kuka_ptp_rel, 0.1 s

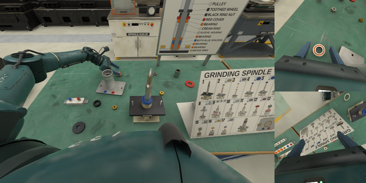R joints -14 135 32 100 -45 93 -150, 386 -306 391, 0 0 -100, 0 100 0, 110. L joints 75 44 -98 48 -32 54 -87, 624 297 41, 33 -66 -67, -90 -44 1, 65. Torso joints 430. Base. Head 15 50. Camera 103 20 503, 62 17 -77, 26 -97 0

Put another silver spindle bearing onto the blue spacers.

R: PTP_REL {A1 0.09, A2 -0.06, A3 -0.02, A4 0.08, A5 -0.01, A6 0.02, A7 0.03}
L: PTP_REL {A1 -0.66, A2 -0.16, A3 0.23, A4 -0.32, A5 0.16, A6 -0.19, A7 -0.57}
